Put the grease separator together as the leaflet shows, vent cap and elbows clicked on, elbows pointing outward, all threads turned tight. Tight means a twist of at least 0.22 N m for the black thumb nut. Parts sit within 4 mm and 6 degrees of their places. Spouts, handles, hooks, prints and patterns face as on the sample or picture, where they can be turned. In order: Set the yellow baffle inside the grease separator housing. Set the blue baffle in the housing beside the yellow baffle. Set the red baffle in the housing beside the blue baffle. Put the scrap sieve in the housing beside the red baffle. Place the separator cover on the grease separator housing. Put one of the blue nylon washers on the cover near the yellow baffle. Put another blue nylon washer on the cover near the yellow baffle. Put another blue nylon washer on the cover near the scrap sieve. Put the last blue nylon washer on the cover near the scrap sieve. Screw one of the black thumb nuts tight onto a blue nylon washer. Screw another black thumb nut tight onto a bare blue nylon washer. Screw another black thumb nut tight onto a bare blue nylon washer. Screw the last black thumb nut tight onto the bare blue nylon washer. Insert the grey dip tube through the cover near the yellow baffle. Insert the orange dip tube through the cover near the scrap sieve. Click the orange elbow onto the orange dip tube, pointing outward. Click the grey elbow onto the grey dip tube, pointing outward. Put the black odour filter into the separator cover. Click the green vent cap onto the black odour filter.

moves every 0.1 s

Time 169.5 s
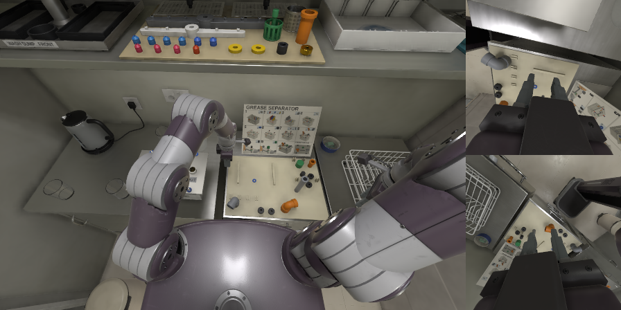C557 R601642300500600500433500426031e558539270 L494693366499600500502500600037e479580328

L551521493
L551521493
L549523493
L547528493
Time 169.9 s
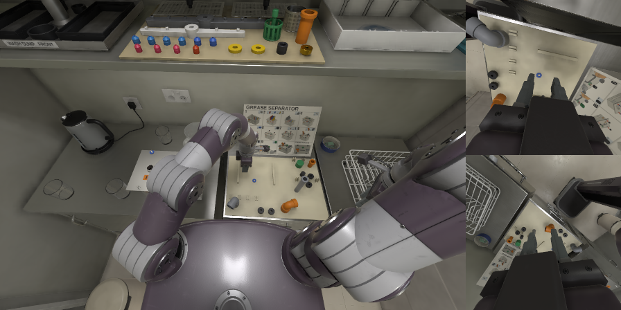C557 R601642300500600500433500426031e558539270 L515703364499600500502500600037e492591327

L539535494
L529540495
L517538497
L506530498
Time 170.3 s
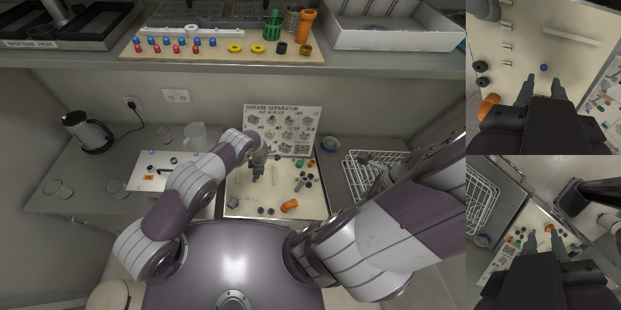C557 R601642300500600500433500426031e558539270 L527716363498600500502500600037e500608326

L500517499
L499506499
L500500500500500499500
hold
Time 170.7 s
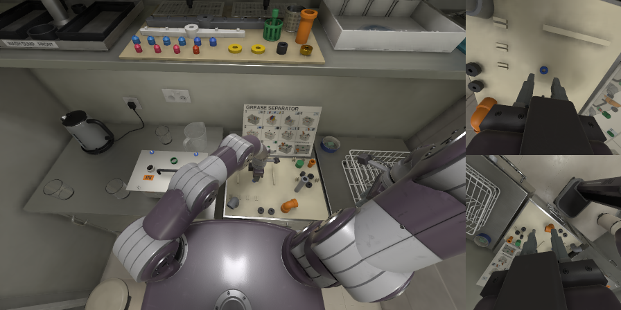C557 R601642300500600500433500426031e558539270 L528723363499600500502500600037e501612326

hold
hold
hold
L498499499
L497499499
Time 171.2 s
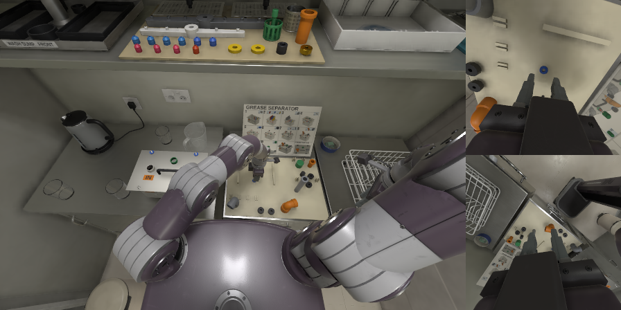C557 R601642300500600500433500426031e558539270 L528723363500600500502500600037e500612326

hold
hold
hold
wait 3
L499508500
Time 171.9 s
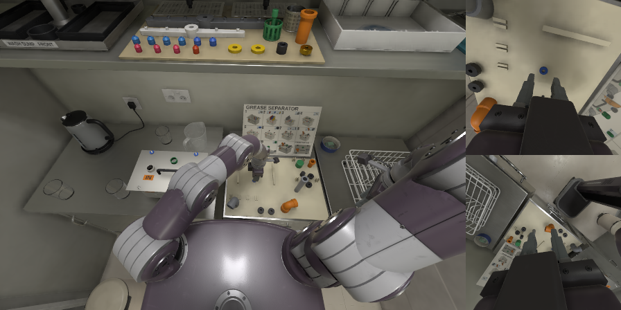C557 R601642300500600500433500426031e558539270 L527723363500600500502500600037e500612326

L499518500
L499523499
L499521500501500499500
L499519500
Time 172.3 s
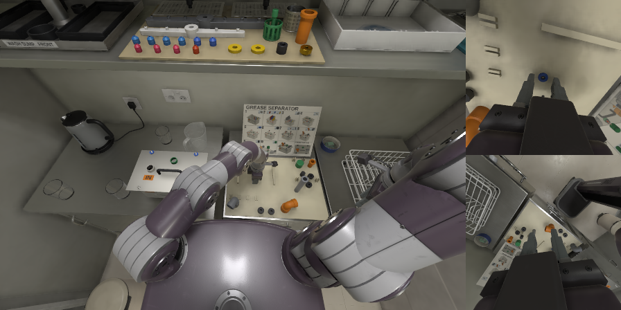C557 R601642300500600500433500426031e558539270 L527732363500600500502500600037e500621326

L499515499
L499509498
hold
hold
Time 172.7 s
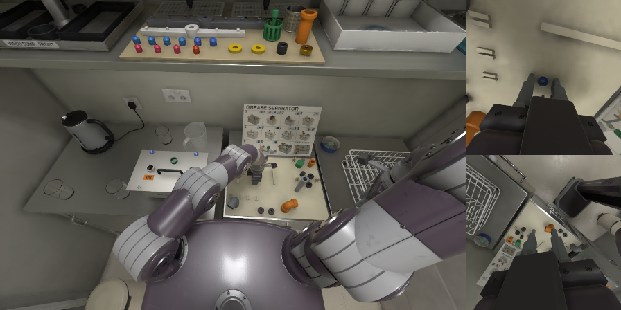C556 R601642300500600500433500426031e558539270 L527735363500600500502500600037e500625326

hold
hold
L500500499500500500464
hold
hold
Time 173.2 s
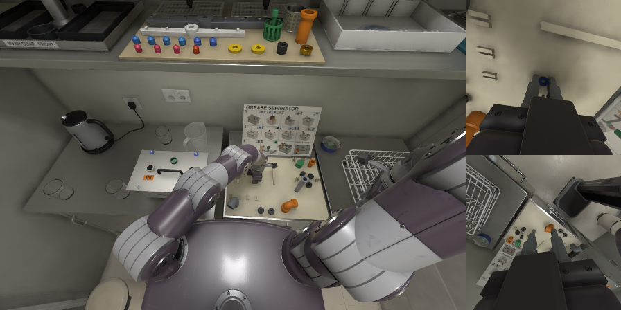C557 R601642300500600500433500426031e558539270 L528735363500600500502500600021e500626326

hold
L499500499
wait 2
L498486499
L495472498
L489458497
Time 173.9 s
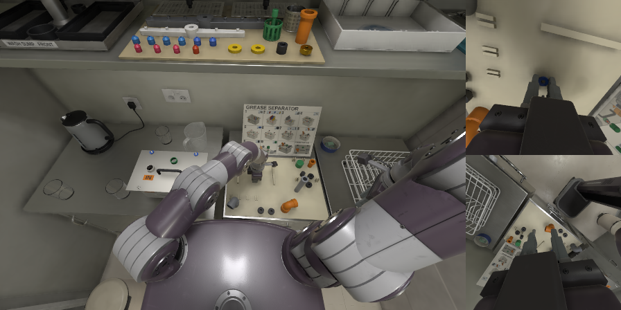C557 R601642300500600500433500426031e558539270 L527730363500600500502500600021e500619326

L482452495500500500500
L474451493
L467455491
L461459490
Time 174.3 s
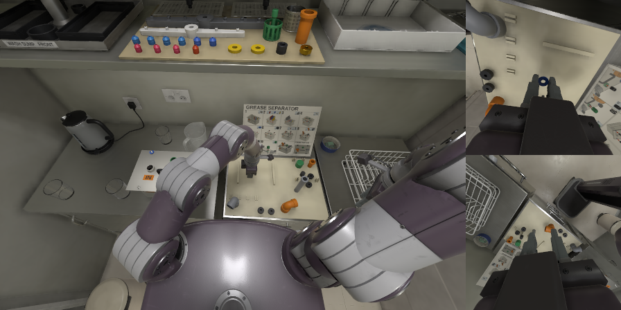C556 R601642300500600500433500426031e558539270 L517711361501600501502499600021e495597326

L458463489
L456466489
L453469488
L452472488
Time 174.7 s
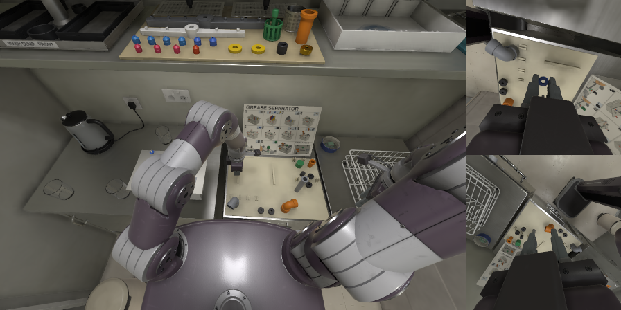C557 R601642300500600500433500426031e558539270 L500697356501600501502499600021e484579324

L450474487
L449476487
L448478487
L448479487
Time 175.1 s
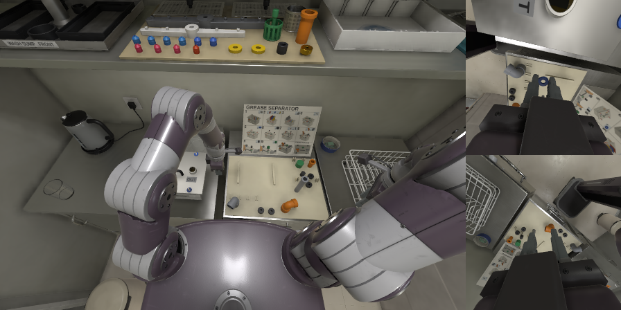C557 R601642300500600500433500426031e558539270 L480687351501600501502499600021e470568320

L448481486
L448481486
L448481487
L447481487
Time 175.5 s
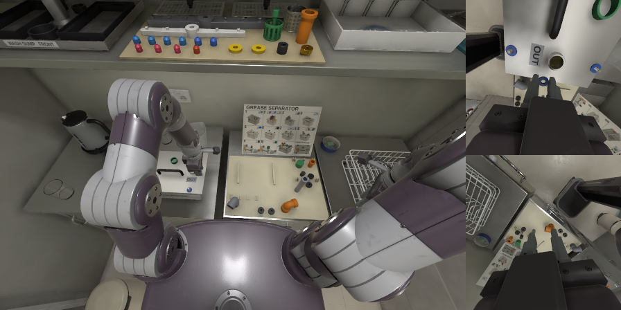C556 R601642300500600500433500426031e558539270 L459679346502600500502500600021e457559315

L447481487
L448481487
L448481486500500502500
L448481487
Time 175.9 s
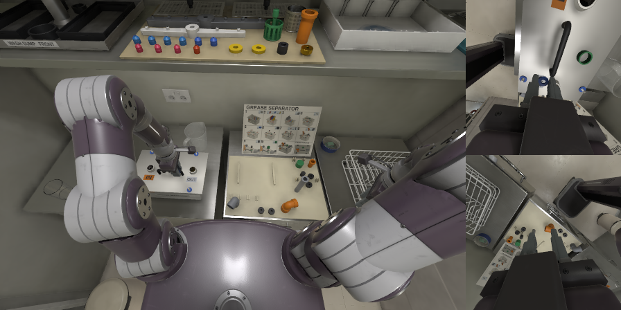C556 R601642300500600500433500426031e559539270 L441673342502600501502499600021e445553307

L447481486
L447483486
L446486487
L446492487
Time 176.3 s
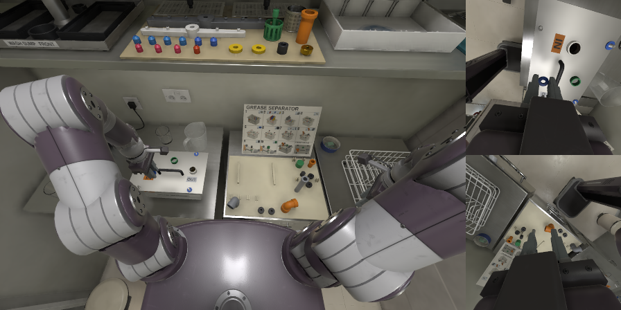C556 R601642300500600500433500426031e559539270 L416665336501600501502499600021e435550300

L447500487
L455514489
L466527491
L481532495
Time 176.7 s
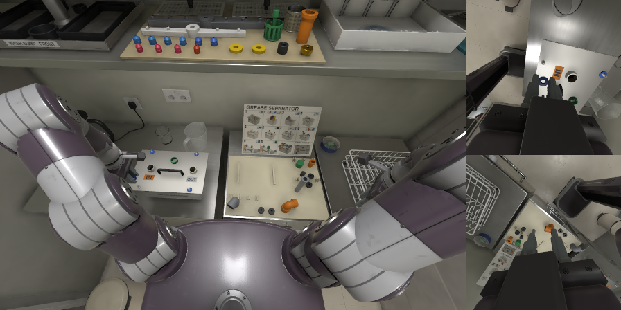C556 R601642300500600500433500426031e559539270 L398670331501600500502500600021e423555301

L492528498
L499517499
hold
hold
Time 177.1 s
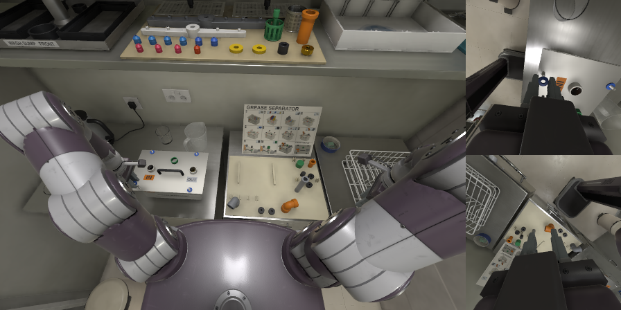C557 R601642300500600500433500426031e559539270 L397678330500600500502500600021e420560304

hold
hold
hold
hold
L501499500
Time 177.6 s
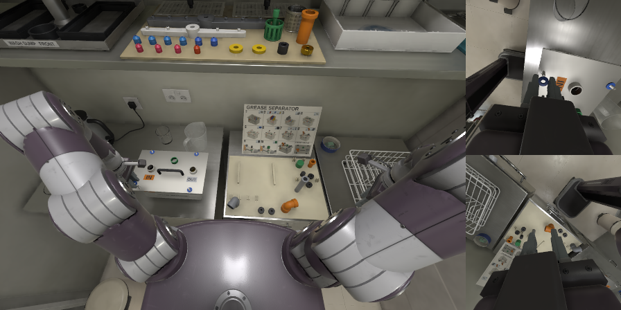C556 R601642300500600500433500426031e559539270 L397678330500600500502500600021e420560304

hold
hold
hold
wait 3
L501507500
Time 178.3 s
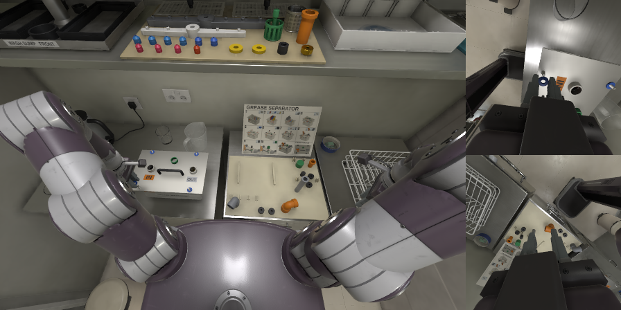C556 R601642300500600500433500426031e559539270 L397678331500600500502500600021e420560304

L501514500
L501515500
L501511499
L500508499
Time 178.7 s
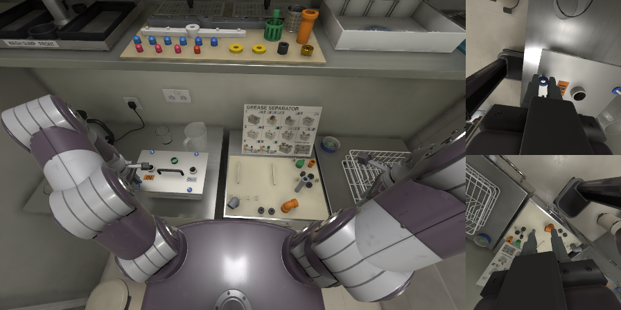C557 R601642300500600500433500426031e559539270 L397684331500600500502500600021e418564307

L500506499
L500504499
hold
hold
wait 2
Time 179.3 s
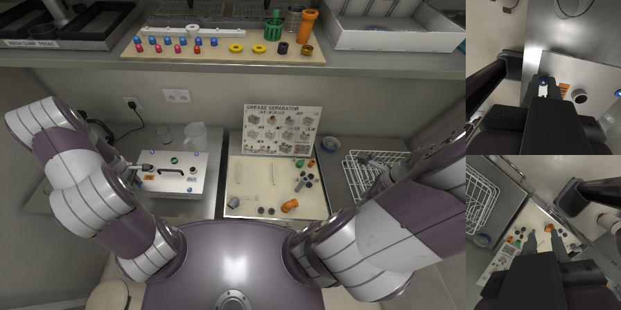C556 R601642300500600500433500426031e559539270 L397686331500600500502500600021e417566308

L501505499
L501510499
L500508499
L500502500
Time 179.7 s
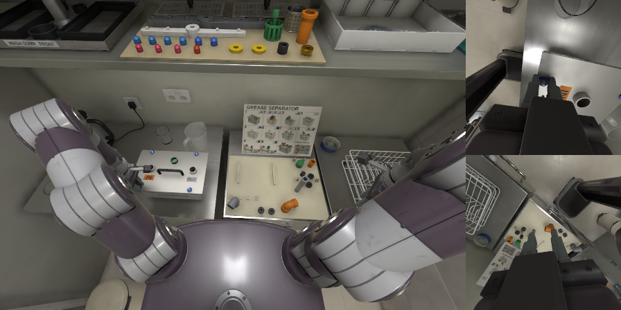C556 R601642300500600500433500426031e559539270 L397689331500600500502500600021e416568309

hold
hold
hold
L500500499500500500511
hold
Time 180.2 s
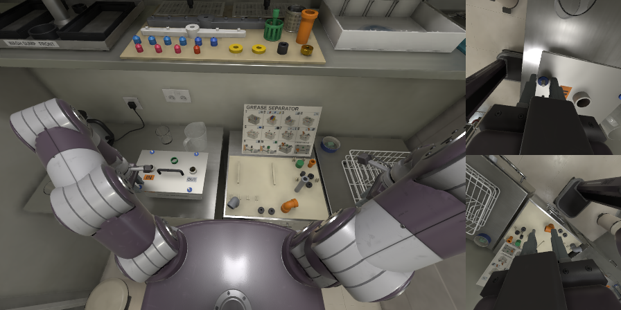C556 R601642300500600500433500426031e559539270 L397689331500600500502500600032e416568309

hold
hold
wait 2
R501508511500496500517 L500488499
R502517524500491500500 L500474498
